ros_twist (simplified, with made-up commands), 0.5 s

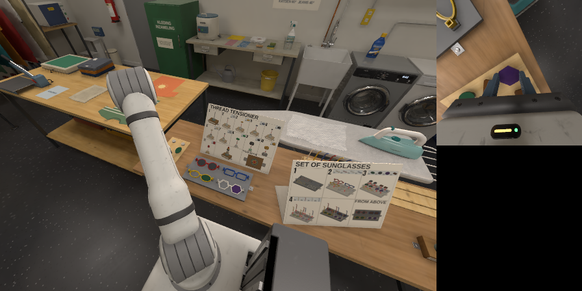R 435 -348 892, 0 0 -100, 48 88 0, 42. Base. Head -69 46. Camera -46 75 1634, 25 -65 -72, -93 -36 0

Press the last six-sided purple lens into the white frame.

twist: {linear: {x: -0.214, y: -0.010, z: 0.030}, angular: {x: -0.01, y: 0.00, z: 0.30}}
gripper: {position: 0.032}
cmd_vel: {linear: {x: 0.000, y: 0.000}, angular: {z: 0.000}}
head: {pan: 0.00, tilt: 0.00}
